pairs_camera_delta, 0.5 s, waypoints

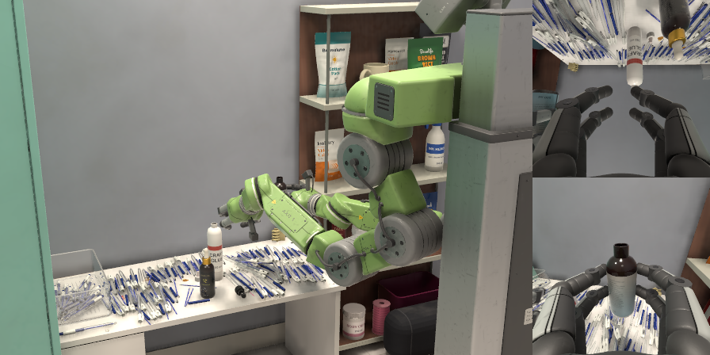R 41 51 1951, -61 -14 78, 79 -18 58, 34, tips 18 -24 145, 18 26 146, -18 26 146, -18 -24 146. L -85 114 1868, -29 31 91, -94 11 -34, 25, tips 18 20 147, 18 -20 146, -18 -20 147, -18 21 147. Camera 867, -1 -96 -29

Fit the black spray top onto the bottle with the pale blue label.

R: position x=+4 y=+41 z=+11 grip=-15 thumb thumb_x=+0 thumb_y=+32 thumb_z=-15 index index_x=+0 index_y=-47 index_z=-27 middle middle_x=+0 middle_y=-47 middle_z=-27 ring ring_x=+0 ring_y=+45 ring_z=-24 | L: position x=+0 y=+69 z=+22 rotation rx=+1.5 ry=-0.1 rz=+0.6 grip=-1 thumb thumb_x=+0 thumb_y=+1 thumb_z=+0 index index_x=+0 index_y=-1 index_z=+0 middle middle_x=+0 middle_y=+0 middle_z=+0 ring ring_x=+0 ring_y=+0 ring_z=+0
